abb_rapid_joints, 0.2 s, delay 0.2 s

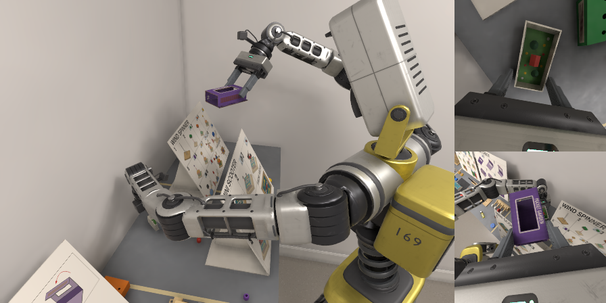R joints 117 16 -86 64 -45 74 144, 484 67 454, 0 71 -71, 100 0 0, 61. L joints 70 39 -77 48 -91 79 -83, 563 341 23, 0 -17 -98, -100 -2 0, 69. Torso joints 458. Base. Camera -128 605 710, 66 -56 -50, -63 -77 3
T_ROB_R: MoveAbsJ [116.6,15.5,-85.5,64.4,-44.8,74.1,144.4], vmax, fine, tool0;
T_ROB_R: g_MoveTo 61.3;
T_ROB_L: MoveAbsJ [70.1,39.2,-76.9,47.7,-91.5,78.8,-82.9], vmax, fine, tool0;
T_ROB_L: g_MoveTo 68.6;
Set_torso [457.7];
Set_base [0.0,0.0,0.0];

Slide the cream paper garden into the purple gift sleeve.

T_ROB_R: g_MoveTo 55.4;
T_ROB_L: MoveAbsJ [69.8,39.1,-76.9,47.8,-91.6,78.4,-82.3], vmax, fine, tool0;
T_ROB_L: g_MoveTo 63.6;
Set_base [-0.2,-0.1,0.0];
